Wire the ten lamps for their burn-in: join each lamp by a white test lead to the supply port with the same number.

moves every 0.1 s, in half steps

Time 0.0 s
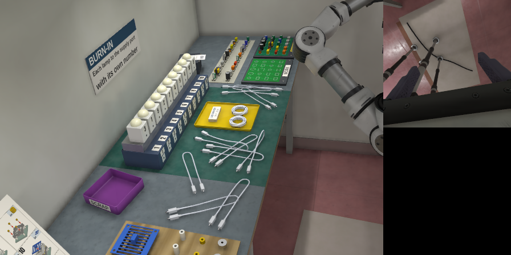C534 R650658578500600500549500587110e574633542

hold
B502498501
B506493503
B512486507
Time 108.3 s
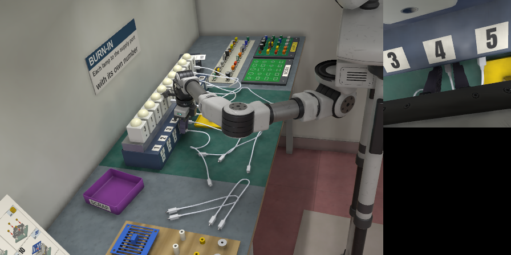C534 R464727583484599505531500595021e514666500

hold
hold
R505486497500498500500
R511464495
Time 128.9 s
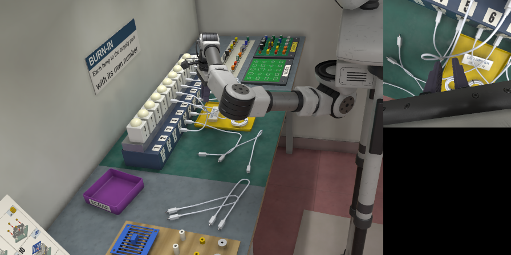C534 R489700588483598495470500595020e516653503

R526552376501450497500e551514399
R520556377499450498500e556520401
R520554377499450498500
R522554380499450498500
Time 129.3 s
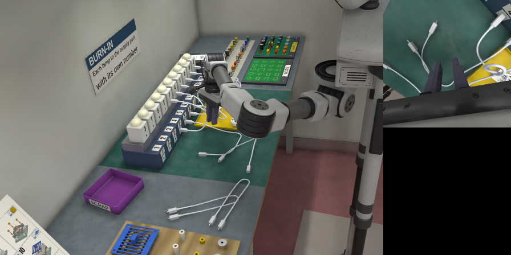C534 R493711562486598490438499579020e527657482

R520554381499452498500
R517548394500458500500
R513538418500466500500
R508524447500478500500
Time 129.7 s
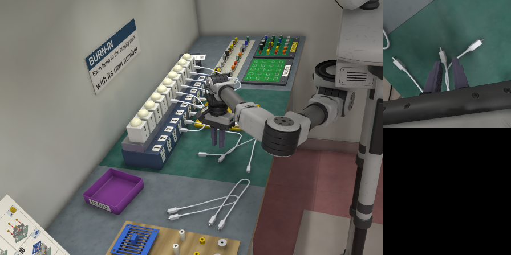C534 R497720541490599486418499557020e541661467

R504512476
hold
hold
hold
R504518507500502500500
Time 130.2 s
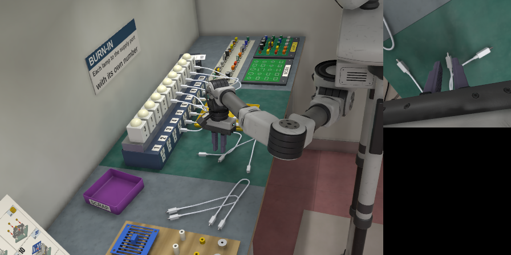C534 R497722538491599486415499553020e543662465

R506536513500506500500
R504546513500506500500
R503540512500506500500
R504534507
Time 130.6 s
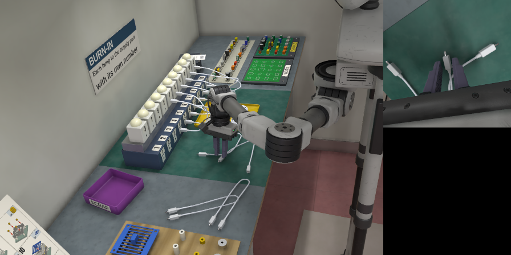C534 R498730540490599486417500556020e541666466

R501528502
R500516500
hold
hold
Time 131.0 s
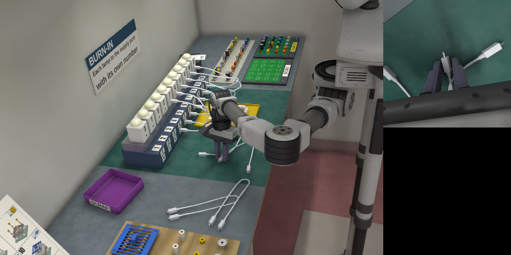C534 R498734541490599486418500557020e540667466

R500500500500500500480
hold
hold
hold
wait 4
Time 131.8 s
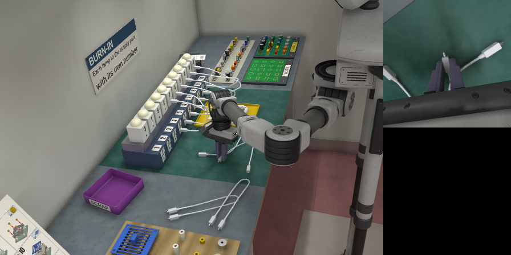C534 R498734541490599486418500557011e540667466

R496472502500506500500
R489448505500514500500
R472442516500530500500
R457456530500548500500
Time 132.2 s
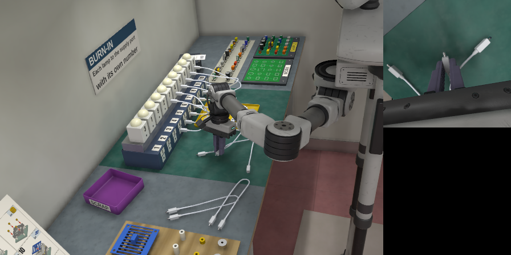C534 R496726542489599488424499565011e540664467

R444474541500558500500
R440488545500562500500
R440498545500564500500
R441500544501566502500
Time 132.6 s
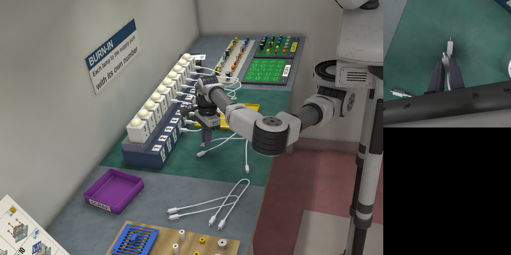C534 R484722551485599493459500591011e533664474

R442504546501566502500
R445506547501564502500
R447514546501564502500
R449518545501562502500
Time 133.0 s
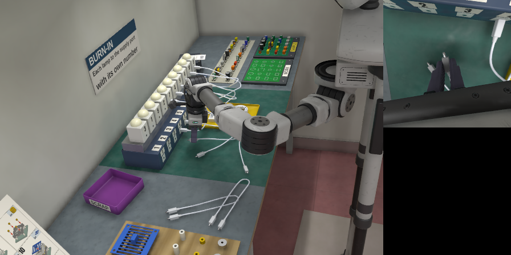C534 R473724560483599501504500600011e526668480

R455522540499550503500
R463520534499536503500
R478512519501518502500
R490504507500506500500
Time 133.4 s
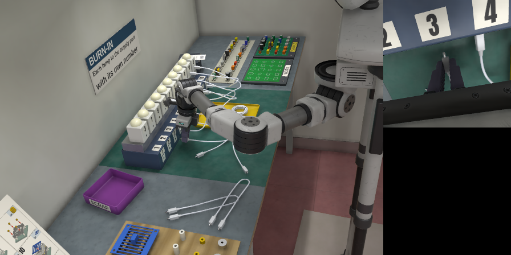C534 R465728567483598505530500595011e521671486

hold
R500500500500500500500
hold
R492500502
R482502504499500498500
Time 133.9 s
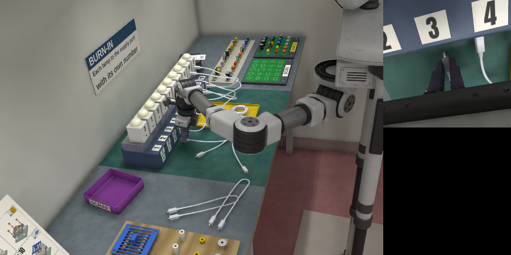C534 R464728567483598506531500595011e521671487

R478502506
R482500504
R485500505
R485500505
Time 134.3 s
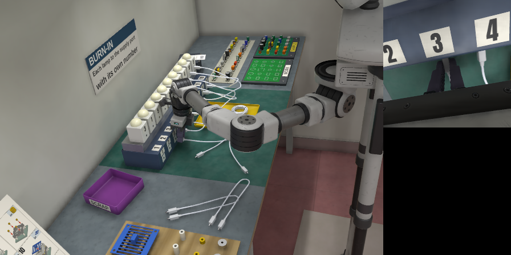C534 R461728568484599505531500595011e519671489

R483500506501500502500
R478502506
R478502506
R478502506
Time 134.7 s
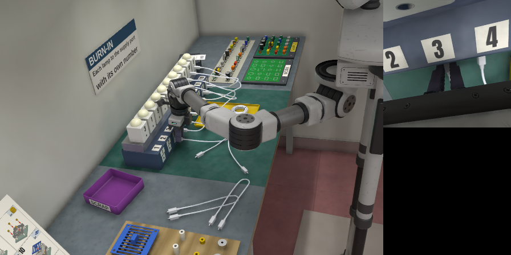C534 R459728569485599505531500595011e518671491

hold
hold
R490502503
R496502500
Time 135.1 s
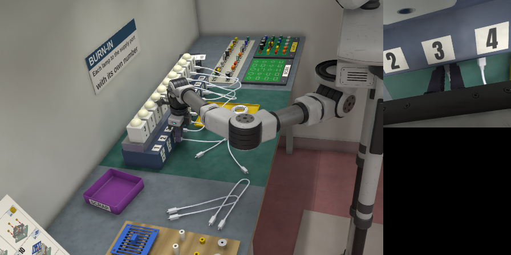C534 R459728569485599505531500595011e518671491

R497502499
R500502500
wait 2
R500500500500500500510
R500500500500500500509
hold
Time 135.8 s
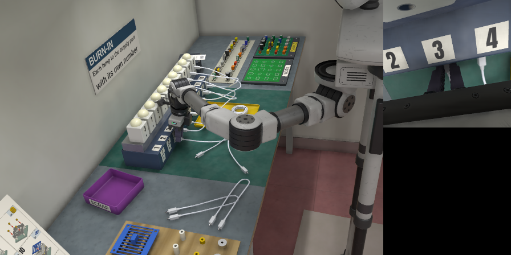C534 R459728569484598505531500595011e518671490

hold
hold
hold
R502498499
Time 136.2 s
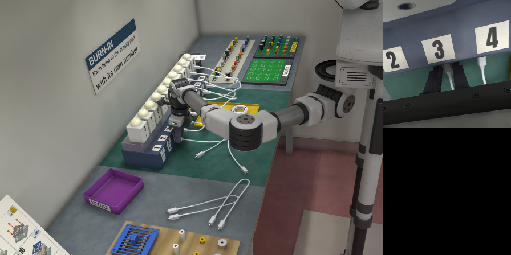C534 R459728569484598505531500595020e518671490

R508480494500496500500e503496496
R515464490500490500500
R519468484500480500500
R519484480500472500500
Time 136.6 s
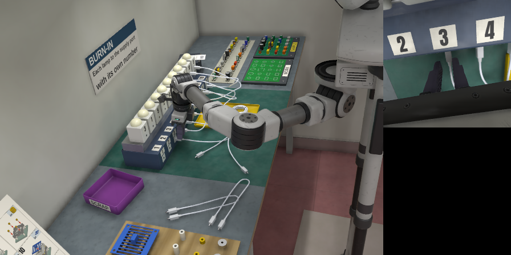C534 R462722567483598504521500598020e520669488

R520496477500466500500
R520500477500464500500
R521502474500464500500
R522502476500464500500
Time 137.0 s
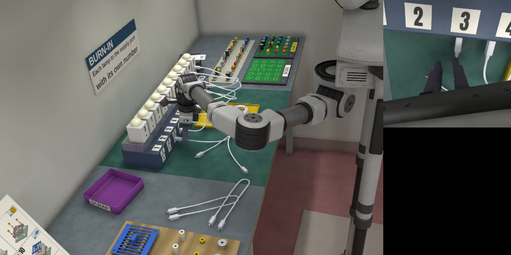C534 R467722561482598499493500600020e523667484

R521500474500462500500
R522500476499462498500
R522502476499464498500
R522502476500464500500
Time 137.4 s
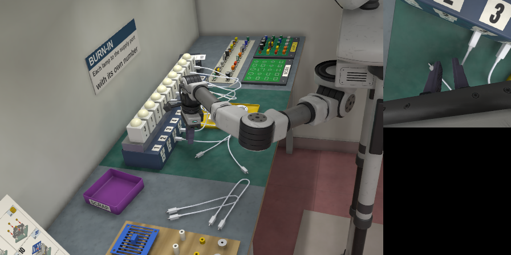C534 R471722557483598495470500595020e525665482

R521502474500462500500
R521500474500462500500e514502482
R519500475500464500500
R520502477500466500500
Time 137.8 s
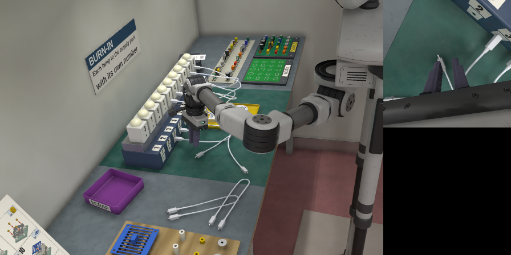C534 R475722551485598491446500584020e528665479

R515502481500472500500
R511500486500480500500
R508500494499490498500
R504500498
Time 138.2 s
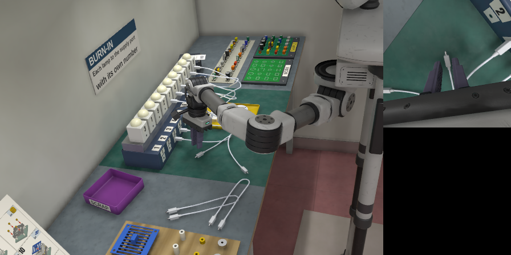C534 R477723549487598489436500577020e530664477

hold
hold
R503520501
R508538503
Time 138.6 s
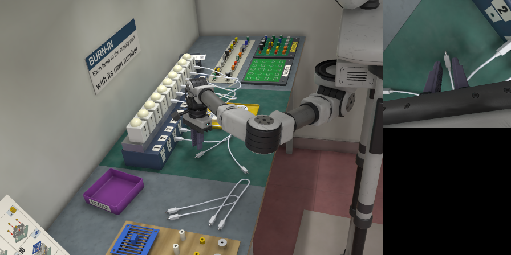C534 R477725549487598489436500577020e529665477

R508544503500502500500
R505538502
R503532501
R503528501
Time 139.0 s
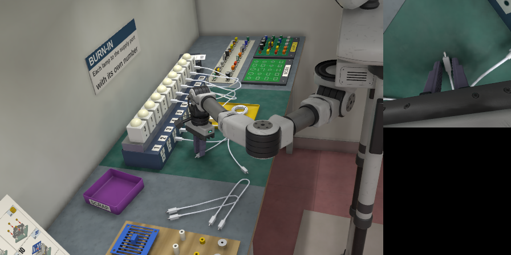C534 R478733549487598489436500577020e529669477

R501516502
hold
hold
R500500500500502500480
hold
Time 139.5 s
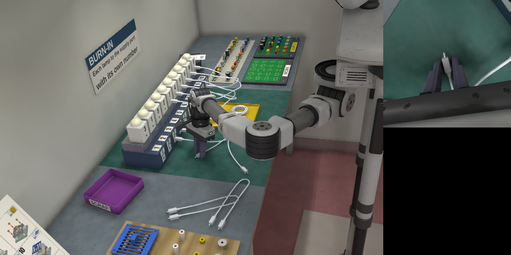C534 R478734550487598489437500578020e529670477

hold
hold
hold
hold
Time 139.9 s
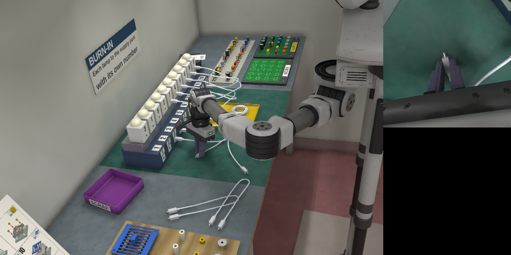C534 R479734550487598489437500578011e529670477

R500496500
R496472502502504499500
R491448504500512500500
R482434509501522502500
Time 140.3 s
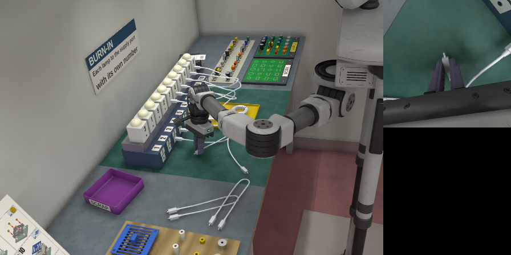C534 R478729550486599490440500580011e529667477

R477436516500530500500
R472444520500534500500
R469452524500536500500
R469456524500536500500
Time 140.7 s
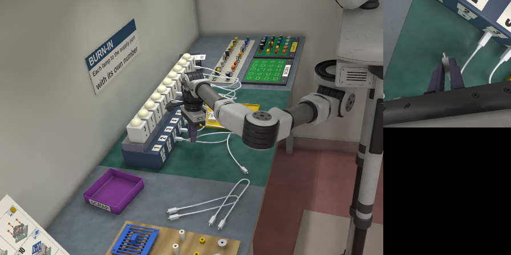C534 R472717554484599493460500592011e527662480

R469458524500536500500
R469462524500536500500
R470466526500536500500
R473470527500536500500
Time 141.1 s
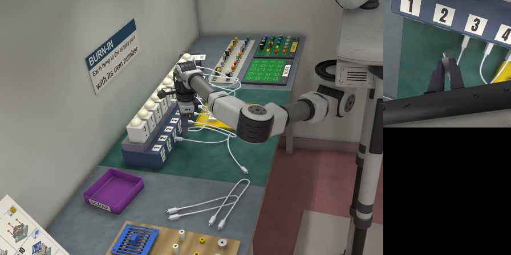C534 R466709559483599497485500599011e524660485

R474474528501538502500
R472482529501538502500
R473486531500536500500
R469488533500534500500
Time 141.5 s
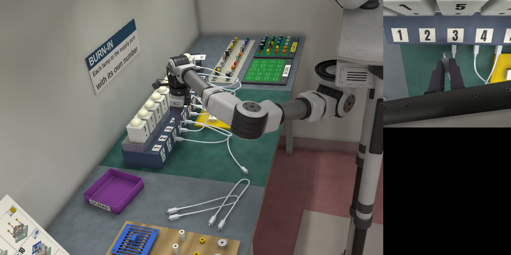C534 R461705565483599502512500599011e521660490

R465490533500532500500
R456496528500526500500
R455500522500516500500
R469502513
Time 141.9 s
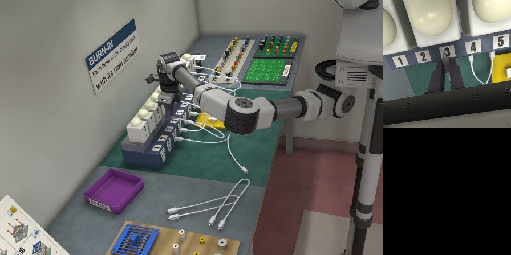C534 R453704571484599505530500595011e516661497

R488500503499502503500
R498500501
hold
hold
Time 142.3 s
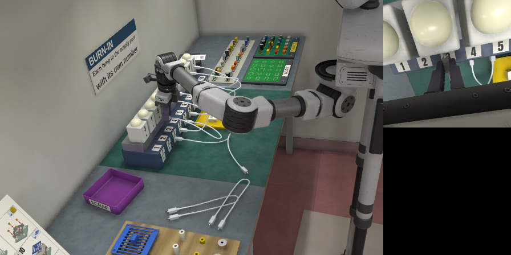C534 R451704572483598505531500595011e516661499

hold
R497500499
R494500501
R490500503
R491500504
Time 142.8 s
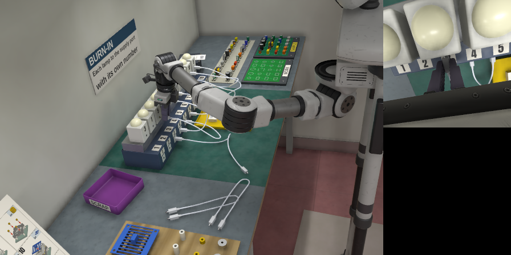C534 R450704572483599505531500595011e515661499

R488500503
R487500504
R482500504
R480500505
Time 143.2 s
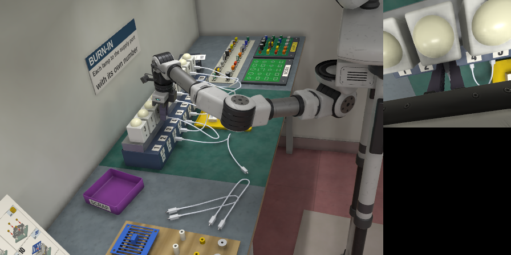C534 R448704573485599505531500595011e514661502

R480500505
R482500504
R484500503
hold
